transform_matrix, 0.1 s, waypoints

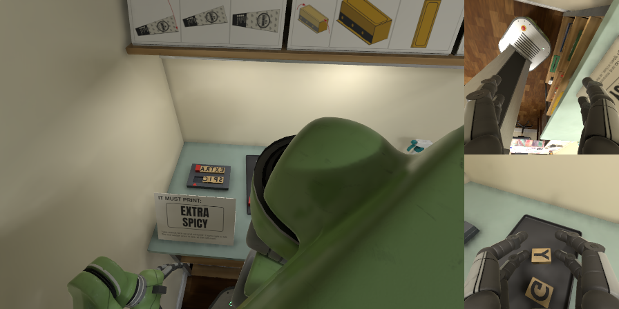R 351 -635 863, 73 -38 -58, -46 -89 0, 43, tips 18 -29 146, 18 29 147, -18 29 146, -18 -30 147. L 250 0 968, -22 -21 -95, 69 -72 0, 126, tips 18 74 147, 18 -74 147, -18 -74 147, -18 74 147. Base. Head -50 49. Camera 81 -62 1635, 42 -50 -75, -77 -64 0
right matrix: 0.512 -0.458 0.727 0.351 -0.263 -0.889 -0.375 -0.635 0.818 0.001 -0.575 0.863; gripper: 0.043; thumb: 0.018 -0.029 0.146; index: 0.018 0.029 0.147; middle: -0.018 0.029 0.146; ring: -0.018 -0.030 0.147
left matrix: 0.687 0.693 -0.217 0.250 0.661 -0.721 -0.207 0.000 -0.300 -0.001 -0.954 0.968; gripper: 0.126; thumb: 0.018 0.074 0.147; index: 0.018 -0.074 0.147; middle: -0.018 -0.074 0.147; ring: -0.018 0.074 0.147
base: 0.000 0.000 0.000
head: -0.874 0.851

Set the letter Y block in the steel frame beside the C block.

right matrix: 0.512 -0.459 0.726 0.352 -0.264 -0.888 -0.376 -0.634 0.818 0.001 -0.576 0.859; index: 0.018 0.030 0.147; middle: -0.018 0.030 0.146
left matrix: 0.688 0.692 -0.218 0.250 0.659 -0.722 -0.211 0.001 -0.303 0.001 -0.953 0.968
head: -0.860 0.849
